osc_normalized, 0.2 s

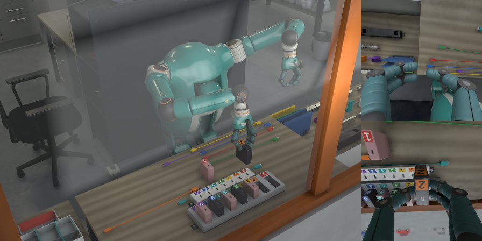R 558 -129 170, 15 0 -99, 0 100 0, 21, tips 0 -19 145, 12 20 146, -12 20 146. L 397 283 247, 15 0 -99, 0 -100 0, 14, tips 0 16 130, 12 -15 131, -12 -15 131. Base. Camera 1610 -1067 1233, -71 43 -55, 54 84 -4

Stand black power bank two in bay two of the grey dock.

[0.000, 0.000, 0.000, 0.000, 0.000, 0.000, 0.89, 0.000, 0.000, 0.000, 0.000, 0.000, 0.000, 0.000, 0.000, 0.000, 0.000, 0.000, 0.000, 0.000, 0.000, 0.000, 0.77, 0.000, 0.000, 0.000, 0.000, 0.000, 0.000, 0.000, 0.000, 0.000, 0.172, 0.006, 0.000]
